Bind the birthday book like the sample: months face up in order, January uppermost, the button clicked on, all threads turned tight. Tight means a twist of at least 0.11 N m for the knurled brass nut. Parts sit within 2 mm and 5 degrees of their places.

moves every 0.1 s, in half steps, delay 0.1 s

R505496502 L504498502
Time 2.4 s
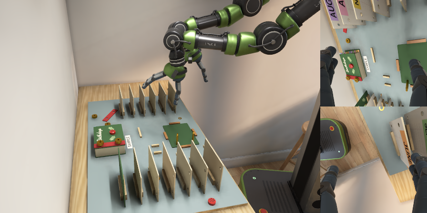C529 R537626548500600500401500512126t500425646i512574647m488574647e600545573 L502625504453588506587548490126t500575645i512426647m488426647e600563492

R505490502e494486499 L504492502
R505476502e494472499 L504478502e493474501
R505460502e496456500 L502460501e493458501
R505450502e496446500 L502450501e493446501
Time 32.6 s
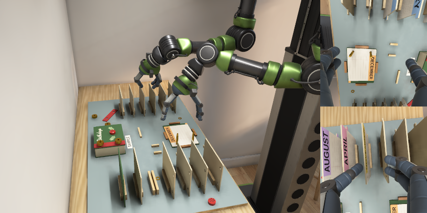C529 R484629537489587547597500523039t500472645i512527647m488527647e587577547 L523629466491599491403489479119t500569645i512432647m488432647e626578440

R466500554516500504500 L521510537511500510500
R476500537510500503500
R487498522506500503500
L502498500500500500500
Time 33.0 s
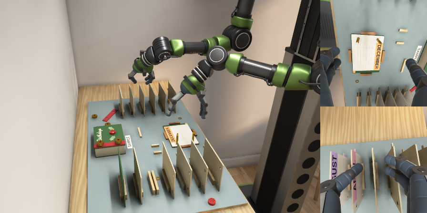C529 R478629547487583554597500523039t500472646i512527647m488527647e584577546 L526631473485599497404485478119t500569645i512432647m488432647e628577438

hold
hold
hold
hold
R502498498
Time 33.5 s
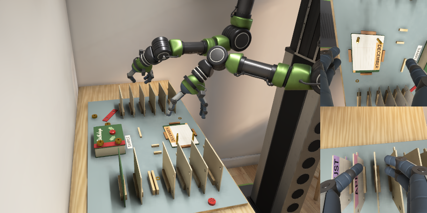C529 R477629547487582555597500523039t500472646i512527647m488527647e585577546 L526631473485599497404485478119t500569645i512432647m488432647e628577438

hold
R504498499
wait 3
R502514500t500504500i500496500m500495500
R502532502t500505500i500495500
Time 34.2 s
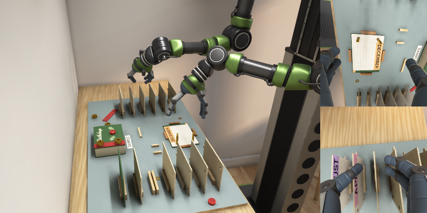C529 R478629547487582555597500523038t500472646i512527647m488527647e585577546 L526631473485599497404485478119t500569645i512432647m488432647e628577438

R501548504t500505500i500495500m500495500
R501552504t500505500i500495500m500494500
R502546502t500505500i500495500m500495500
R504534503t500505500i500495500m500495500
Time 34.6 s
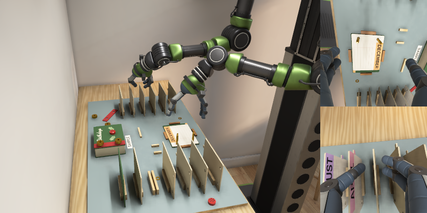C529 R478637548487582555597500523026t500478645i512521647m488521647e584577546 L526631473485599497404485478119t500569645i512432647m488432647e628577438

R502518500500500500500t500505500i500495500m500494500
Rt500505500i500495500m500495500
Rt500505500i500495500m500494500
Rt500505500i500495500m500494500
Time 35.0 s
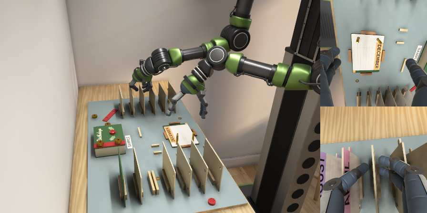C529 R478641548487582555597500523014t500484646i512516647m488515647e583577546 L526631473485599497404485478119t500569645i512432647m488432647e628577438

Rt500505500i500495500m500494500
Rt500505500i500495500m500494500 L500498502500500502500
Rt500505500i500495500m500494500 L492490511501500510500
Rt500505500i500494500 L483480522499502518500
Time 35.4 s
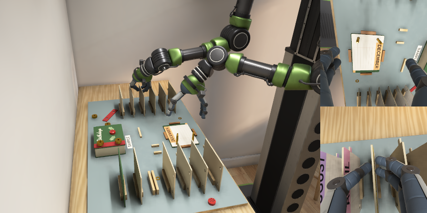C529 R478641548487582555597500523003t500489646i512510647m488508647e583577546 L526631473484599497404484478119t500569645i512432647m488432647e628577438

Rt500500499i500494500m500499499 L473468534500502530500
Rt500507496i500495497m500493496 L463460543498504538500
Rt500514493i500491495m500488494 L458458548500504542500
R502498500t500520490i500488493m500484493 L458456550499504544500
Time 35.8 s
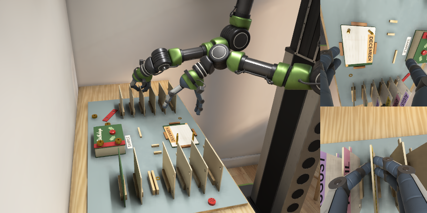C529 R478641548487582555597500523000t500490645i512506647m488507647e583577546 L520625479467594497408467480119t500569645i512432647m488432647e627577437

R502490500m500485493 L458456550499504544500
R502482500t500517491 L458458548499504544500
R502466500 L466464541499504536500
R502452498 L475474531500504528500
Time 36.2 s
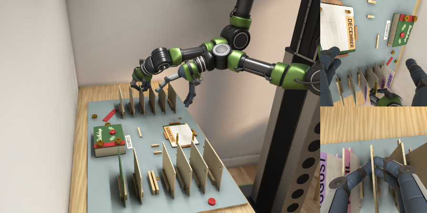C529 R478639548487582555597500523000t500492645i512507646m488507647e584577546 L512618488443582497419444481119t500569645i512432647m488432647e625578438

R503432494 L487484516
R506416487
R510404473
R512396459
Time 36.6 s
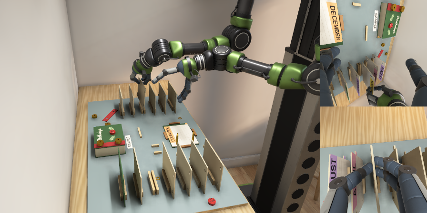C529 R478627547487583555597500523000t500492644i512507646m488507647e585577546 L509615491436577498425437482119t500569645i512432647m488432647e624578439

R514394447
R516398446501502496500 L502498500
R518424444504504484500
R518456444508506473500
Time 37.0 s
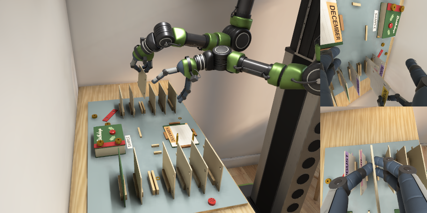C529 R480609538488583555597499522000t500492644i512507646m488507647e582577544 L509615491436577498425437482119t500569645i512432647m488432647e624578439

R518484448513506466500
R517502452514508462500
R517510456514508460500
R517512456512508459500
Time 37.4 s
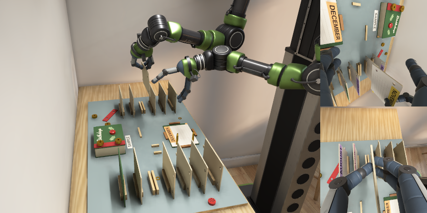C529 R483606529507579561596478518000t500492644i512507646m488507647e570573536 L509615491436577498425437482119t500569645i512432647m488432647e624578439

R519512456512508461500
R519514456512508461500
R519514456512506461500
R518514458512506461500
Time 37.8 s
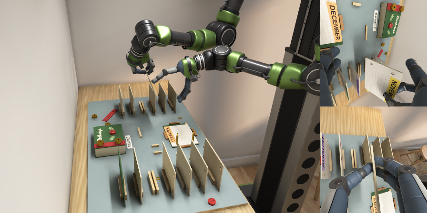C529 R487609521529570566588454511000t500492644i512507646m488507647e559568529 L509615491436577498425437482119t500569645i512432647m488432647e624578439

R519514456512506461500
R519514456514508462500
R519514456514508462500
R518514460512508463500
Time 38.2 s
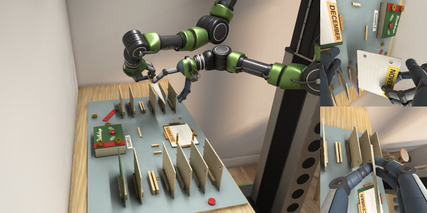C529 R490611513547555569575433503000t500492644i512507646m488507647e548559520 L509615491436577498425437482119t500569645i512432647m488432647e624578439

R515512466509506469500
R512508475506504477500
R508504487504502486500
R507500497
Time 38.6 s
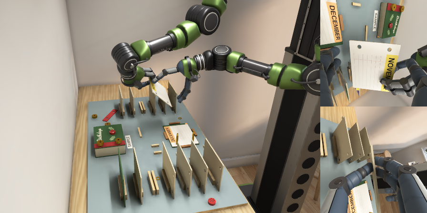C529 R492613507558541570561421497000t500492644i512507646m488507647e539549512 L509615491436577498425437482119t500569645i512432647m488432647e624578439

hold
hold
Rt500516492i500487493m500484492
hold
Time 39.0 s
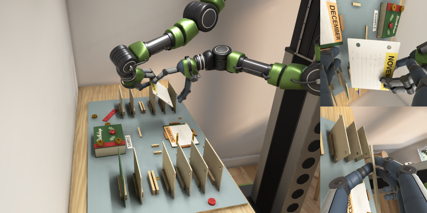C529 R492613507559540570560420496000t500492644i512507646m488507647e539549512 L509615491436577498425437482119t500569645i512432647m488432647e624578439

hold
hold
hold
hold
R504498503 L492514499501498506500
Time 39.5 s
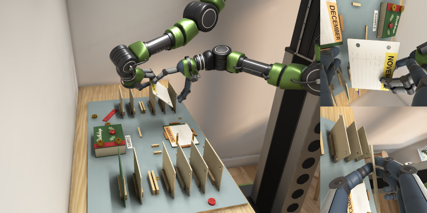C529 R492613507559540570560420496000t500492644i512507646m488506647e539549512 L509615491436577498425437482119t500569645i512432647m488432647e624578439

L482528497503496509500
L476536498503496509500
L476532498
L482522499
